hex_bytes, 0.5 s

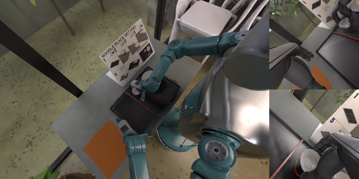R -37 819 351, 0 100 -1, -77 1 64, 60, tips 15 10 125, 21 85 125, 4 84 126. L -86 726 80, 0 100 0, 64 0 -77, 96, tips 15 12 123, 21 -106 124, 4 -106 125. Base. Camera 1681, -6 91 40, 100 6 0

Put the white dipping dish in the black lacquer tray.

7F58038B68078267F087E800800800800800800800800800800800800800800800000800800800800800800800800800800800800
